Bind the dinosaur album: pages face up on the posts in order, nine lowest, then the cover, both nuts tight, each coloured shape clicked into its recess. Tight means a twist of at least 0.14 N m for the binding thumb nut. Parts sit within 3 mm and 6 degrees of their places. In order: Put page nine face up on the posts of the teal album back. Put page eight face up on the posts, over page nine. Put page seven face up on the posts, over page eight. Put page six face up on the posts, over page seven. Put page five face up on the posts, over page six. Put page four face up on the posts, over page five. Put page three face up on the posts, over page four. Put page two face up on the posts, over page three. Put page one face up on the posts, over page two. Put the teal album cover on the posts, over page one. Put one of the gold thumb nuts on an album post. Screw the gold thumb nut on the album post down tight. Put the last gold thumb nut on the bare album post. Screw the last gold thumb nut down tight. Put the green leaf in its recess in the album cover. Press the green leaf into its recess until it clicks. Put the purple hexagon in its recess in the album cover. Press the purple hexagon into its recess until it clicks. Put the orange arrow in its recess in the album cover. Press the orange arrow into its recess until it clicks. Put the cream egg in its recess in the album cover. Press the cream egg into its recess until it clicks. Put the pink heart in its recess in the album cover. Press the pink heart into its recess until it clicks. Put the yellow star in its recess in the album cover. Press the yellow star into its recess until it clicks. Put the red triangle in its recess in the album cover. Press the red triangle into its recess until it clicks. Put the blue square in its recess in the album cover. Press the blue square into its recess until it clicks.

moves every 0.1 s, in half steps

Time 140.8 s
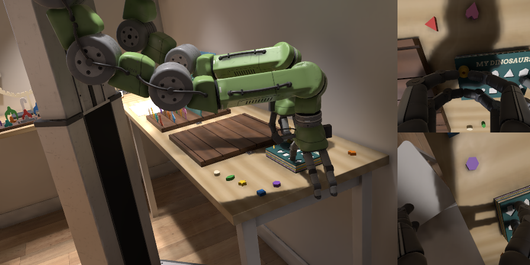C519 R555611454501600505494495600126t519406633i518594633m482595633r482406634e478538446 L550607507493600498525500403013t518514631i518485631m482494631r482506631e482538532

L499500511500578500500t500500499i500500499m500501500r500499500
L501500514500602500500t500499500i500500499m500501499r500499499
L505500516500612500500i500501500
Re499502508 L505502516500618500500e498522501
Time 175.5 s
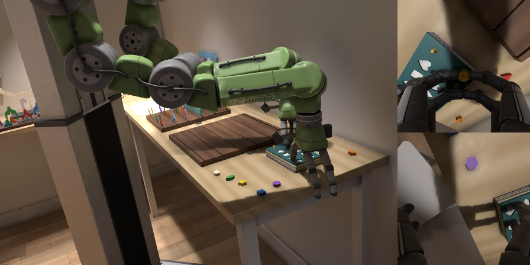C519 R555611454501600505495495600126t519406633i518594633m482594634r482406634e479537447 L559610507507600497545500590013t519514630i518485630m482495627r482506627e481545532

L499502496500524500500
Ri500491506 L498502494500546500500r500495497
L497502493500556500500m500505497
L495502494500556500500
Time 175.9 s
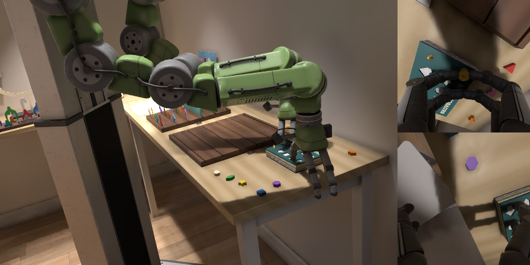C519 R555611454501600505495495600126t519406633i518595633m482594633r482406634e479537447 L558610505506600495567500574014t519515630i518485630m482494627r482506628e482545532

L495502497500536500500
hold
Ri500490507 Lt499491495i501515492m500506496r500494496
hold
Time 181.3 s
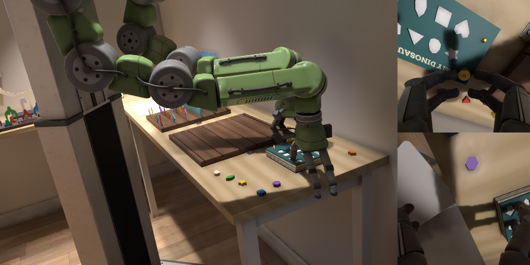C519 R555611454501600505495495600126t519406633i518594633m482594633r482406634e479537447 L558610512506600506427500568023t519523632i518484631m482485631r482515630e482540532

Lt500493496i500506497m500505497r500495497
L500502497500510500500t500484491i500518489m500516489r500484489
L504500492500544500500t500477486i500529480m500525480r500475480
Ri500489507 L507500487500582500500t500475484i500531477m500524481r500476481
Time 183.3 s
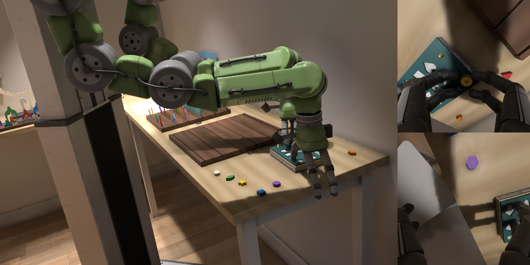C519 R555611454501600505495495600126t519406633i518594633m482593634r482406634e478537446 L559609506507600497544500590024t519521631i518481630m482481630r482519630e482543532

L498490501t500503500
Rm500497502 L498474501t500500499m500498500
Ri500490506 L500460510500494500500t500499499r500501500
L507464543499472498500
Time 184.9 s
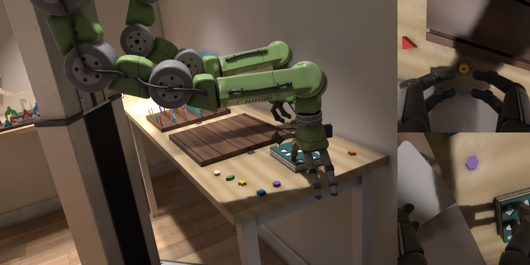C519 R555611454501600505495495600126t519406633i518594633m482594634r482406634e478537446 L566611556511599508438500579028t519522630i518478631m482478631r482522630e484542540

L500508497
Rm500499501 L499502498
hold
hold
hold
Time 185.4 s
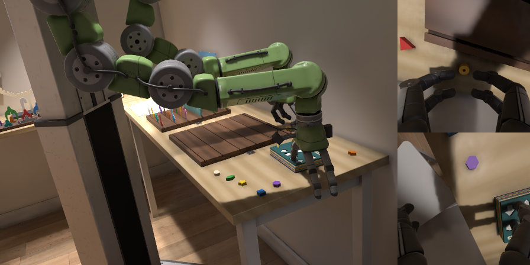C519 R555611454501600505495495600126t519406633i518594633m482594634r482406634e478537446 L566611556511599509439500579028t519522630i518478631m482478631r482522630e483542540

L500512500
L501524502
Ri500490507 L501526502
Rm500500501 L500522500
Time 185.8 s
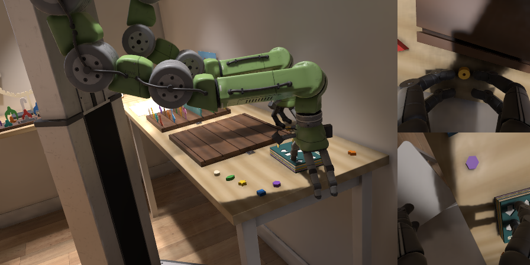C519 R555611454501600505495495600126t519406633i518595633m482594634r482406634e478537446 L567616556511599509439500579028t519522630i518478631m482478631r482522630e484543540

hold
Ri500489507 L497504500
Ri500488507
Rm500497502 Lt500500501
Lt500497501i500502501m500503500r500497500
Ri500488507m500496502 L497496500t500495501i500504501m500505500r500495500
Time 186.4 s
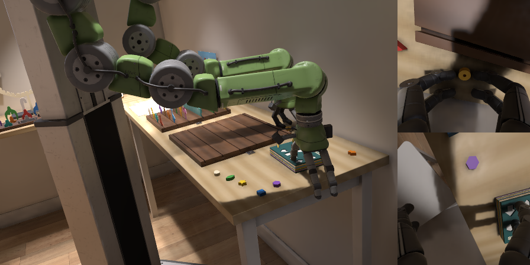C519 R555611454501600505495495600126t519406633i518595633m482596633r482406634e479537446 L567616556511599508439500579026t519521630i518479630m482479631r482521630e484543540

Ri500488507 L497488500
Rm500496502 Lt500496500i500505500m500505500r500495500
Ri500488507 L500494500t500497500i500505500m500505500r500495500
Li500505500m500505500r500495500
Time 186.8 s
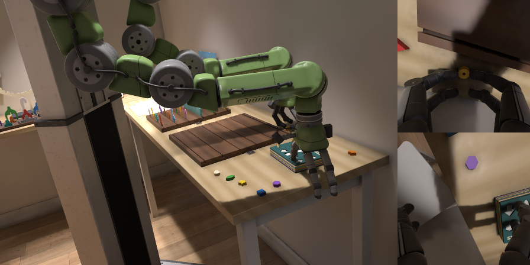C519 R555611454501600505495495600126t519406633i518594633m482594633r482406634e479537447 L566615556511599509439500579016t519516631i518484631m482484631r482515631e484543540

Rm500497502 Lt500497500i500502500m500505500r500495500
Lt500502499i500500499m500505500r500495500
Lm500505500r500495500
Ri500489507 Lm500505500r500495500
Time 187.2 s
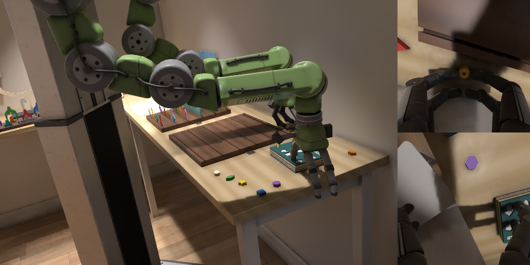C519 R555611454501600505495495600126t519406633i518594634m482594633r482406634e479537447 L567614556511599509439500579016t519517631i518485631m482490631r482510631e484543540

Lm500505500r500495500
L500496500t500497500i500502500m500502499r500498499
Lt500493498i500507497m500506496r500494496
L499496498t500494500i500504500m500503499r500497499
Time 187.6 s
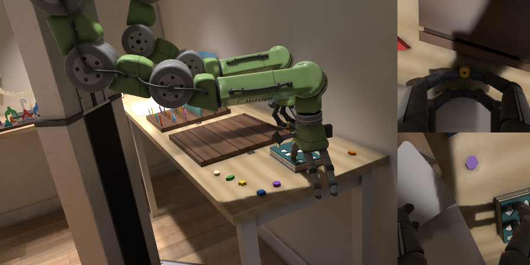C519 R555611454501600505495495600126t519406633i518594633m482595633r482406634e479537446 L567614556511599509439500579013t519515630i518486630m482493630r482507630e484543540

Rm500496502 L499494498t500499500i500501500m500501500r500499500
L500488500t500496498i500506497m500505498r500495498
L498470501t500494496i500511494m500510494r500490494
L498448497500496500500t500492495i500513492m500512492r500488492
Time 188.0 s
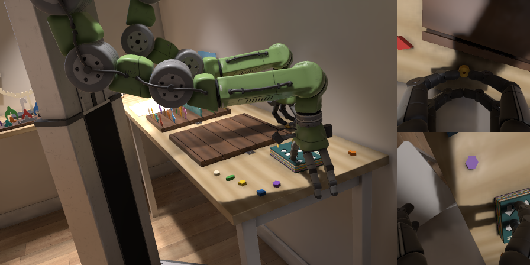C519 R555611454501600505495495600126t519406633i518594633m482594633r482406634e479537447 L567611556511599509439500579013t519514631i518486631m482494630r482506630e484542540

L499430483500478500500
L499426467500456500500t500490494i500514492m500513492r500487492
L499450447500430500500
Rm500497502 L498482430498408501500
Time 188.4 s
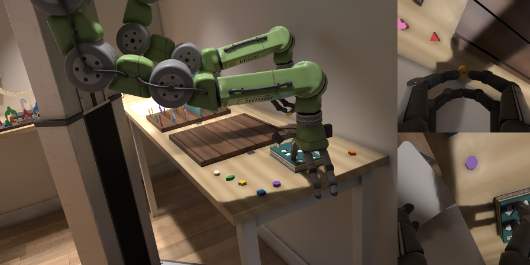C519 R555611454501600505495495600126t519406633i518594634m482594633r482406634e479537447 L566597549509599512417501556012t519514631i518486631m482494630r482506630e484536538

L496498424498398501500
L489500425498394501500
L479500425500394500500
L470500424500394500500e509482483
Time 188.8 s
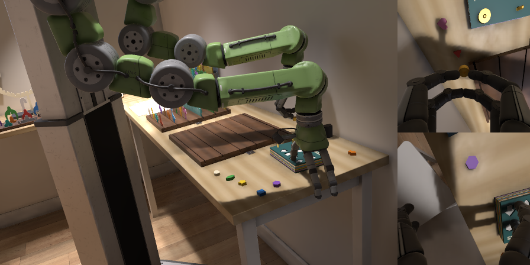C519 R555611454500600505495495600126t519406633i518594633m482595633r482406634e479537447 L564597533498599514401500483012t519514631i518486631m482494630r482506630e489531534

L463500428499394498500e502496486
L455498428497394500500e491502489
Rm500496503 L445500428497394500500e481506492
L437500430498394501500e469508497
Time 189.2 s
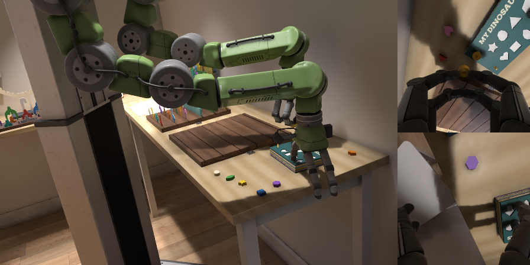C519 R555611454501600505495495600126t519406633i518594633m482595633r482406634e479537447 L554597517489599509441501419012t519514631i518486631m482494630r482506630e486530532

L431500432498396501500e460510501
Rm500495503 L432502437498404501500e455510505
Re497504510 L448510454498430501500e467516506
L472518474498458501500
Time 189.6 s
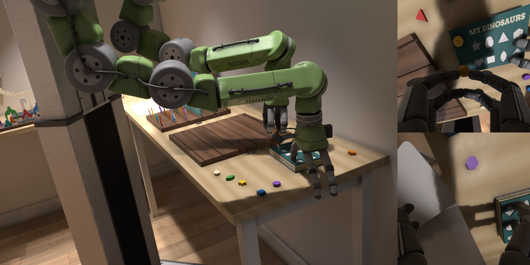C519 R555611454501600505495495600126t519406633i518595633m482595633r482406634e479537447 L541598504487599500503500400012t519514631i518486631m482494630r482506630e478533532

Rm500495503 L488516489498480501500
Rm500495503 L498508497
hold
hold
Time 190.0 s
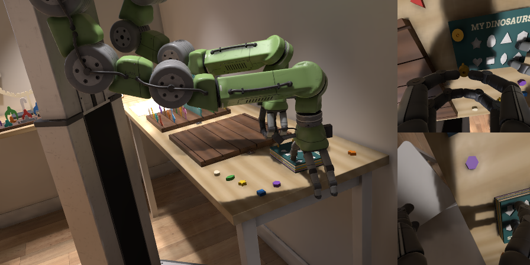C519 R555611454501600505495495600126t519406633i518595633m482595633r482406634e479537447 L539600502486599498512500401012t519514631i518486631m482494630r482506630e477534532

hold
L497516502
L497530505
L498524504
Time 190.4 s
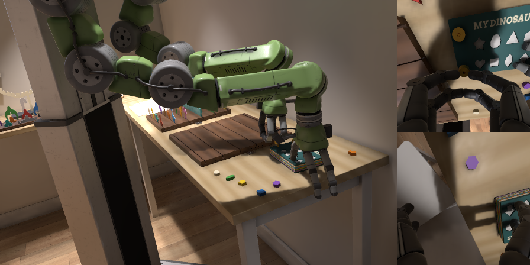C519 R555611454501600505495495600126t519406633i518595633m482595633r482406634e479537447 L539604503486599498512500401012t519514631i518486631m482494630r482506630e477535533

Rm500494504 L501510502
Ri500487508 L500504500
L497502500
L497502500
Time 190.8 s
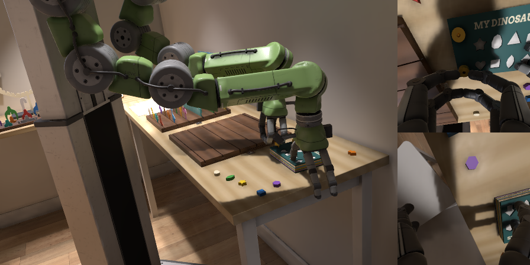C519 R555611454501600505495495600126t519406633i518595633m482595633r482406634e479537447 L539605503486599498512500401012t519514631i518486631m482494630r482506630e477536533

L499502498
L502504499
L500506500
hold
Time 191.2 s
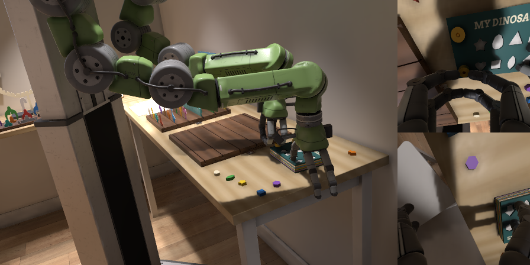C519 R555611454501600505495495600126t519406633i518595633m482595633r482406634e479537447 L539606503486599498512500401012t519514631i518486631m482494630r482506630e477536533

hold
hold
L498502501500502500500t500495497i500507496m500507496r500493496
Rm500493504 L500504503500508500500t500501500i500501500m500501500r500499500
L499502506500536500500i500500499m500500501r500500501
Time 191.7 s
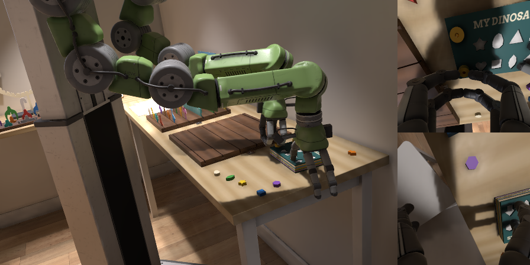C519 R555611454501600505495495600126t519406633i518594633m482594633r482406634e479537447 L539606503486599499506500400013t519515631i518486631m482494631r482506631e477536533

L500502510500568500500i500499500m500501500r500500499
L504500515500594500500i500499500m500501499r500499499
L507500515502610499500t500499500i500501500
L508500514502618499500
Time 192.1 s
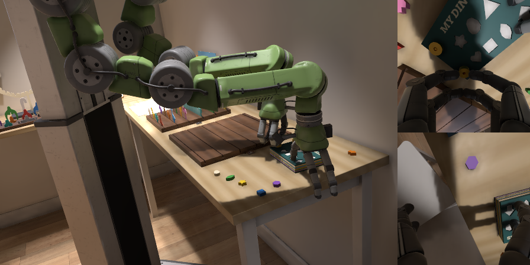C519 R555611454501600505495495600126t519406633i518594633m482594633r482406634e479537447 L540607507489599509439500421014t519515631i518485631m482493631r482507631e477539532

L510500513500618500500i500503500
Ri500487507 L513500510500618500500
Rm500494504 L518500506500618500500i500504499
L517502502501618502500
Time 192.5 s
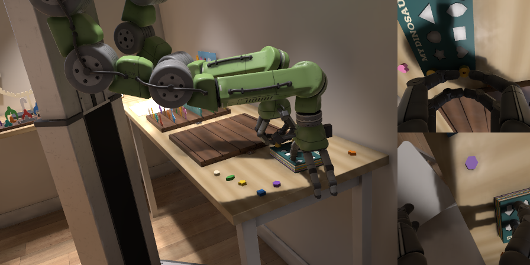C519 R555611454501600505495495600126t519406633i518594634m482594634r482406634e479537447 L543606509498599513401500486014t519515631i518485631m482493631r482507631e475543533

L516502498503618500500i500505499
L515502493502618499500
Ri500488507 L514502492500620500500t500498500
L511502488500620500500i500506498
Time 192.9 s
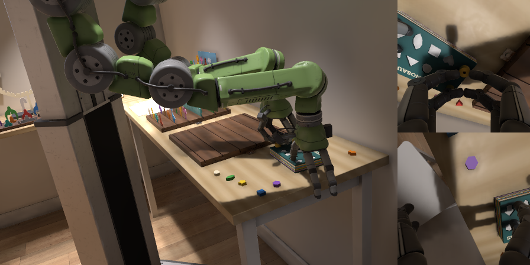C519 R555611454501600505495495600126t519406633i518594634m482594633r482406634e479537447 L548606507511599509433500575014t519515632i518486632m482493631r482507631e472547534

L507502487500620500500
L503502485500618500500t500498499
Ri500488507m500494504 L502504483502618499500t500498499i500507497
L498504484502618499500
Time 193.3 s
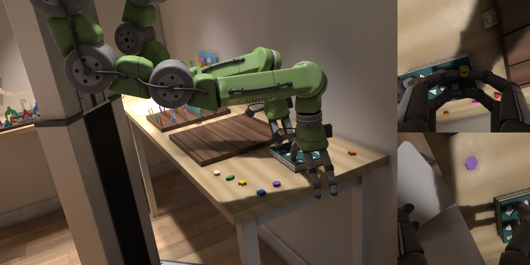C519 R555611454501600505495495600126t519406633i518594634m482594633r482406634e479537447 L549606503515599498515500599014t519515632i518486632m482493631r482507631e470549535

Ri500489507 L493502485501620502500i500508496
L490502487501620502500t500497498
L488502489500620500500
L485502491500618500500i500509495
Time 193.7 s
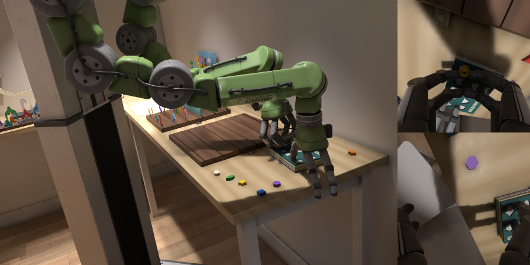C519 R555611454501600505495495600126t519406633i518595633m482595633r482406634e479537447 L546606499507599488586500551014t519515632i518486632m482493631r482507631e470551535

L483502495500618500500
L482502499500620500500i500510495
L483502504500620500500t500496498
Ri500487508 L485502507500620500500i500510495
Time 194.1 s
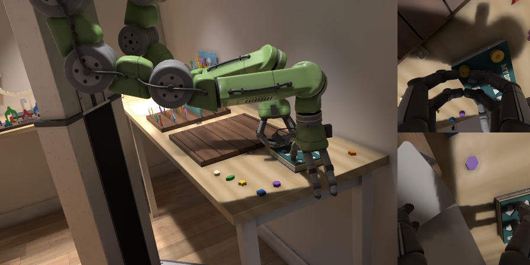C519 R555611454501600505495495600126t519406633i518595633m482595633r482406634e479537447 L542607499496599487594499467014t519515631i518486632m482493631r482507631e473552534

L486502508501612502500i500511495
L492502506500570503500
Rm500493505 L497502502498526501500t499495498i500511494
L500502500i500512494
